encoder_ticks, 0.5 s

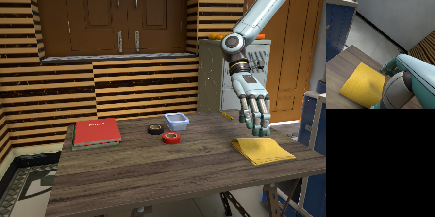R joints -98 11 55 71 55 50 -120, 33 599 629, -5 2 -100, -100 3 5, 106, tips 18 -7 148, 25 115 151, 5 118 149, -15 119 145, -33 118 125. Camera -599 1057 911, 92 -25 -30, -26 -97 -1
936,2174,2677,2850,2678,2617,678,106,18,-7,148,25,115,151,5,118,149,-15,119,145,-33,118,125

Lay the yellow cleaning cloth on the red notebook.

928,2202,2673,2862,2692,2611,643,107,18,-7,147,25,121,149,5,118,149,-15,119,145,-34,119,125
